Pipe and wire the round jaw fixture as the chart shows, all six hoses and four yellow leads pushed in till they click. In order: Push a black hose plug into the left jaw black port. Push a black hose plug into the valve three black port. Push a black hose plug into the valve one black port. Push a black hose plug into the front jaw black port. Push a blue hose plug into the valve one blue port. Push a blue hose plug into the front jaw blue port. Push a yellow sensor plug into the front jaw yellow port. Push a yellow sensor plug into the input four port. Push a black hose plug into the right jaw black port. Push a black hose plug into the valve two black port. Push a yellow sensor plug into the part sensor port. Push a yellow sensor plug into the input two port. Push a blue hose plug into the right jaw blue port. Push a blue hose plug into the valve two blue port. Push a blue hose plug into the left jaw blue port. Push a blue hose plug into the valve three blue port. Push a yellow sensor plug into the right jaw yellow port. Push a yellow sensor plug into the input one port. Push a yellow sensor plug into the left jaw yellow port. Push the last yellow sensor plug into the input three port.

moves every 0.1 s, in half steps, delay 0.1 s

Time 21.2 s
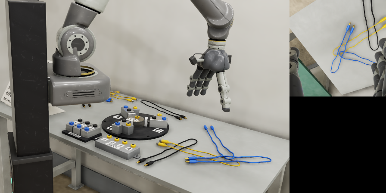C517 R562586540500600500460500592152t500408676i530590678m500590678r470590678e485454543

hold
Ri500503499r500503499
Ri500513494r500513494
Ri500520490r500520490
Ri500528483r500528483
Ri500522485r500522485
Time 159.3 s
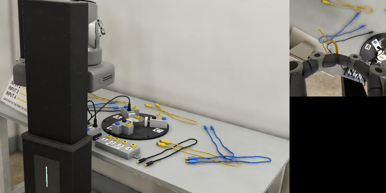C517 R423553704503600509596500472000t500488657i530594676m500505659r470595677e438451607

hold
hold
hold
hold
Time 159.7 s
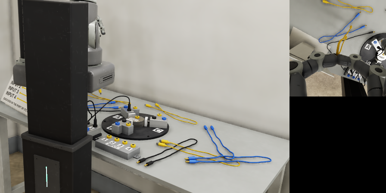C517 R423553704503600509596500472000t500488657i530594676m500505659r470595677e438451607

hold
hold
hold
hold
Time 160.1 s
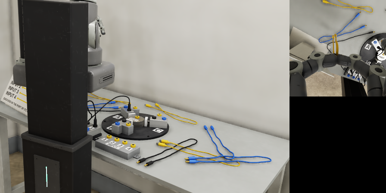C517 R423553704503600509596500472000t500488657i530594676m500505659r470595677e438451607

hold
hold
hold
hold
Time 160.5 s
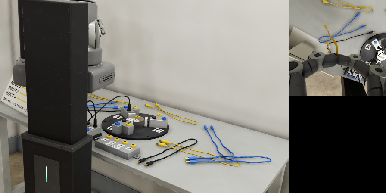C517 R423553704503600509596500472000t500488657i530594676m500505659r470595677e438451607

hold
hold
hold
hold
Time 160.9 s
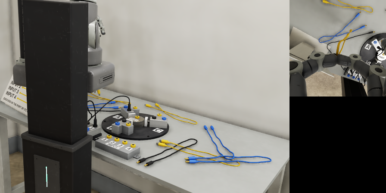C517 R423553704503600509596500472000t500488657i530594676m500505659r470595677e438451607

hold
hold
hold
hold
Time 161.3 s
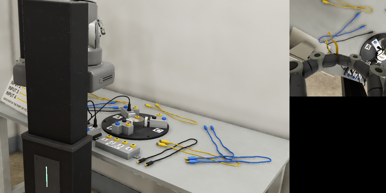C517 R423553704503600509596500472000t500488657i530594676m500505659r470595677e438451607

hold
hold
hold
hold
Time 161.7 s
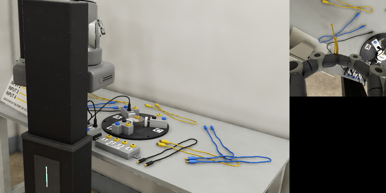C517 R423553704503600509596500472000t500488657i530594676m500505659r470595677e438451607

hold
hold
hold
hold
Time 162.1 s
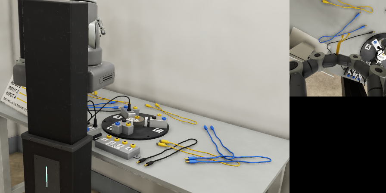C517 R423553704503600509596500472000t500488657i530594676m500505659r470595677e438451607

hold
hold
hold
hold
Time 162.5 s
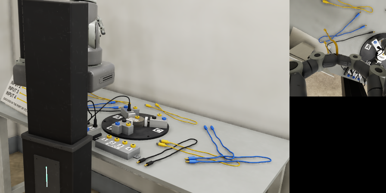C517 R423553704503600509596500472000t500488657i530594676m500505659r470595677e438451607

hold
hold
hold
hold
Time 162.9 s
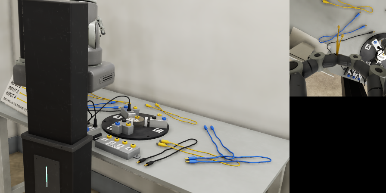C517 R423553704503600509596500472000t500488657i530594676m500505659r470595677e438451607

hold
hold
hold
hold
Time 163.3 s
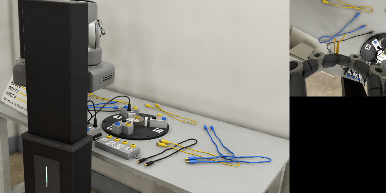C517 R423553704503600509596500472000t500488657i530594676m500505659r470595677e438451607

hold
hold
hold
hold
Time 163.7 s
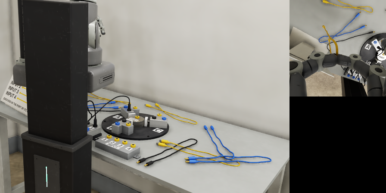C517 R423553704503600509596500472000t500488657i530594676m500505659r470595677e438451607

hold
hold
hold
hold
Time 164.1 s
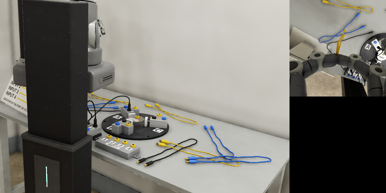C517 R423553704503600509596500472000t500488657i530594676m500505659r470595677e438451607

hold
hold
hold
hold
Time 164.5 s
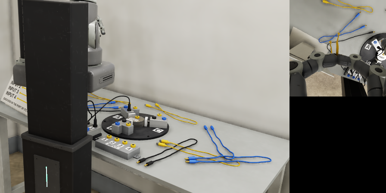C517 R423553704503600509596500472000t500488657i530594676m500505659r470595677e438451607

hold
hold
hold
hold
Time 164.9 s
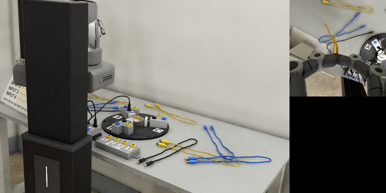C517 R423553704503600509596500472000t500488657i530594676m500505659r470595677e438451607

hold
hold
hold
hold
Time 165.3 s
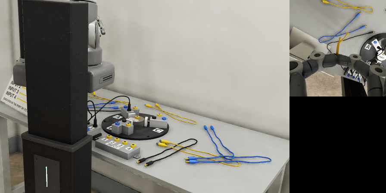C517 R423553704503600509596500472000t500488657i530594676m500505659r470595677e438451607

hold
hold
hold
hold
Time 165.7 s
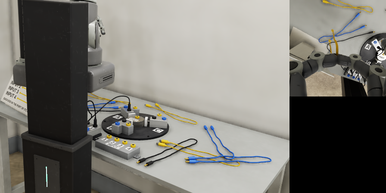C517 R423553704503600509596500472000t500488657i530594676m500505659r470595677e438451607

hold
hold
hold
hold
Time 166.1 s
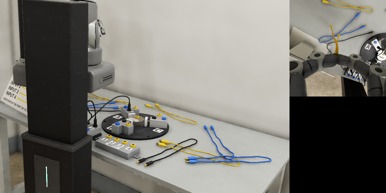C517 R423553704503600509596500472000t500488657i530594676m500505659r470595677e438451607

hold
hold
hold
hold
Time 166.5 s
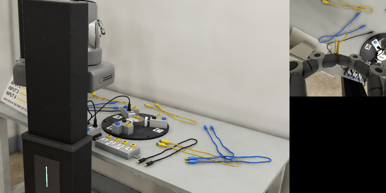C517 R423553704503600509596500472000t500488657i530594676m500505659r470595677e438451607

hold
hold
hold
hold
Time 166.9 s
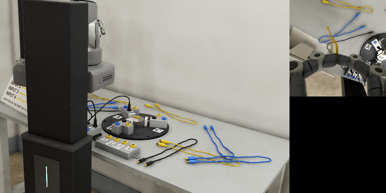C517 R423553704503600509596500472000t500488657i530594676m500505659r470595677e438451607

hold
hold
hold
hold
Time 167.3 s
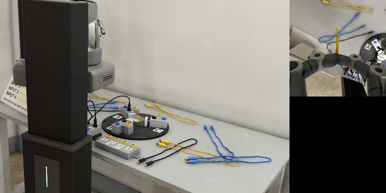C517 R423553704503600509596500472000t500488657i530594676m500505659r470595677e438451607

hold
hold
hold
hold
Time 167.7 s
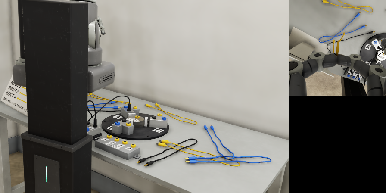C517 R423553704503600509596500472000t500488657i530594676m500505659r470595677e438451607

hold
hold
hold
hold
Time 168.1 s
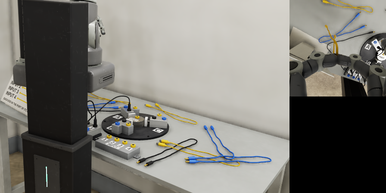C517 R423553704503600509596500472000t500488657i530594676m500505659r470595677e438451607

hold
hold
hold
hold
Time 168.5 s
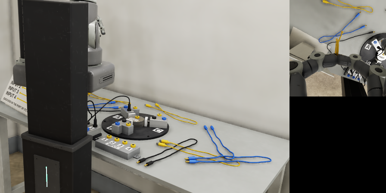C517 R423553704503600509596500472000t500488657i530594676m500505659r470595677e438451607

hold
hold
hold
hold
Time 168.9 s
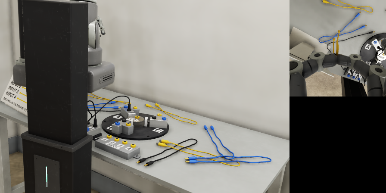C517 R423553704503600509596500472000t500488657i530594676m500505659r470595677e438451607

hold
hold
hold
hold
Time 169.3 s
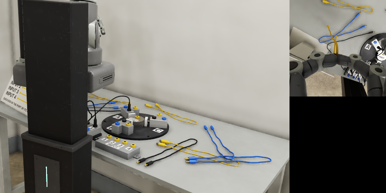C517 R423553704503600509596500472000t500488657i530594676m500505659r470595677e438451607

hold
hold
hold
hold
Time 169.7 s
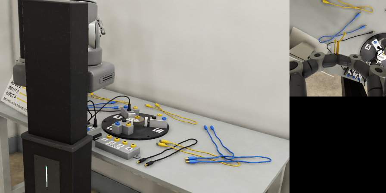C517 R423553704503600509596500472000t500488657i530594676m500505659r470595677e438451607

hold
hold
hold
hold
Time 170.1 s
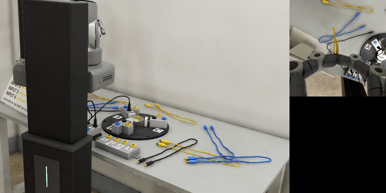C517 R423553704503600509596500472000t500488657i530594676m500505659r470595677e438451607

hold
hold
R495502504
R471508515503496500500
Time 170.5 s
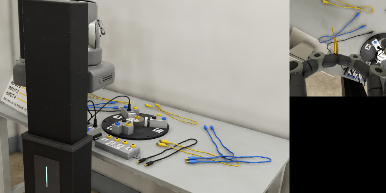C517 R422554705503599509596500472000t500488657i530594676m500505659r470595677e438451607

R443516529503494500500
R424522537502494499500
R416524541502492499500
R416524541503492500500
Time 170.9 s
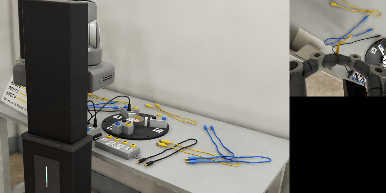C517 R407558712503599511597499477000t500488657i530594676m500505659r470595677e433456616

R416524541503492500500
R416524541503492500500
R418526543504492502500
R437534547506492500500e475540548
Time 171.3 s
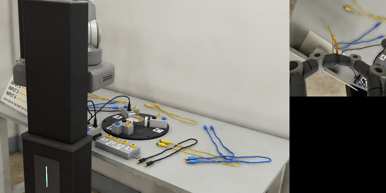C517 R389564722503599512598499483000t500488657i530594676m500505659r470595677e425464628

R470542548506494500500
R526546541
R574546531504498502500
R596544522507500502500
